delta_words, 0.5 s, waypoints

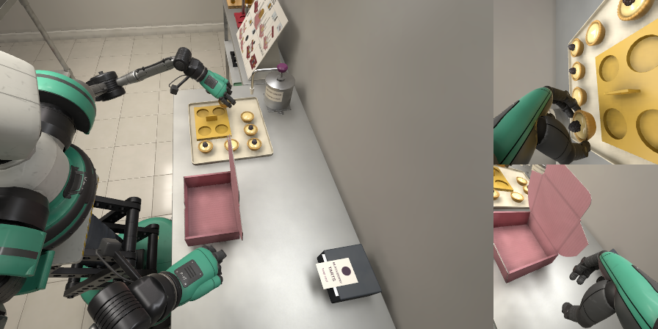R -82 565 119, -1 100 9, 77 -5 63, 38, tips 15 20 124, 24 73 125, 6 74 125, -10 40 66, -22 39 60. L -69 668 780, 33 84 44, -76 -4 65, 48, tips 15 -16 124, 24 -79 125, 7 -78 125, -9 -41 61, -21 -40 55. Base. Camera 740, 2 82 57, 100 -3 0

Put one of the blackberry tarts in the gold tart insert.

R right 0 tipaway 0 open 1t500500500r500500500l501500500 L left 29 down 19 near 9 ccw 4 tipleft 1 close 15t500496500i500502500m500502500r500500500l500500500 B500500500
